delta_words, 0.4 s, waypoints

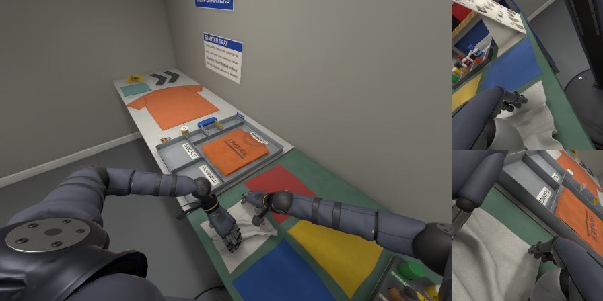R 114 670 318, 3 100 -4, -61 6 79, 96, tips 15 -12 123, 21 106 124, 4 106 125, -12 107 122, -28 103 103. L -17 669 217, 5 100 -5, -69 7 72, 96, tips 15 13 123, 21 -105 124, 4 -106 125, -12 -107 122, -29 -104 102. Base. Head 24 44. Camera 695, 0 69 72, 100 0 0

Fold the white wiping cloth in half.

R down 8 tipaway 0t500500500i500500500m500500500r500500500l500501499 L right 1 down 8 tipaway 0t500500500i500500500m500500500r500500499l500500500 B500500500 E499500
